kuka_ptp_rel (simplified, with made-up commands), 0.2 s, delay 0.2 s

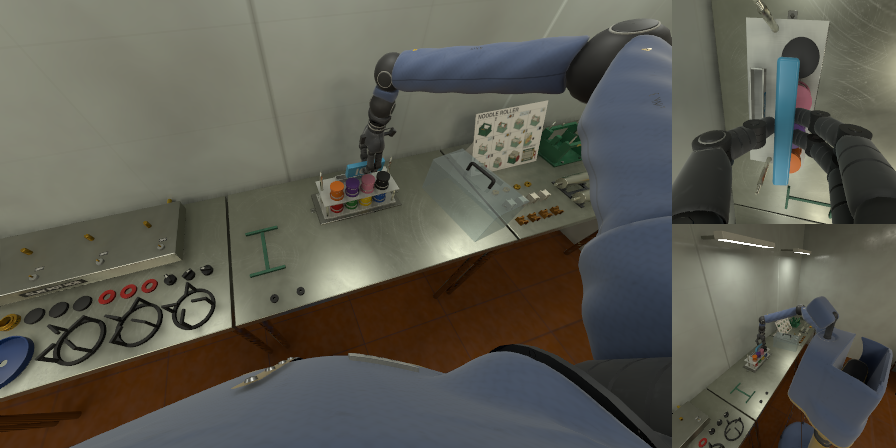R joints 95 32 -108 89 -67 0 -49, 880 -159 241, 13 7 -99, -95 -27 -14, 16, tips 0 -20 176, 15 18 178, -15 18 178. Torso joints 928. Base. Head -2 54. Camera 132 -9 883, 58 -2 -81, -4 -100 0

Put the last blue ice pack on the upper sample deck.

PTP_REL {A1 -1.03, A2 -1.79, A3 -0.73, A4 -3.23, A5 1.99, A6 0.09, A7 -0.80}
GRIP(1.0)
SET_torso({t1 -4.0})
SET_base({forward -0.1, left -0.1, turn_left -0.05})
